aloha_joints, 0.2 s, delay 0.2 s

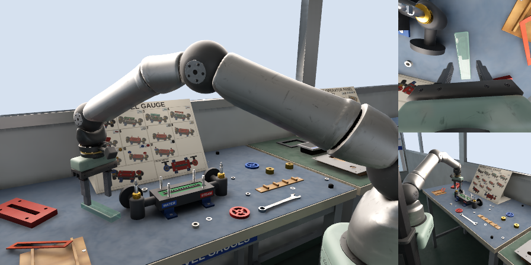R joints 13 60 -11 57 10 64 6, 689 -215 902, -1 0 -100, 49 87 0, 55. Torso joints 545. Camera 321 472 1262, 12 -96 -24, -99 -12 0
[0.232, 1.048, -0.188, 0.998, 0.182, 1.116, 0.099, 0.50, 0.545]

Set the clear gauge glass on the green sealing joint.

[0.238, 1.091, -0.181, 1.012, 0.188, 1.058, 0.094, 0.50, 0.545]
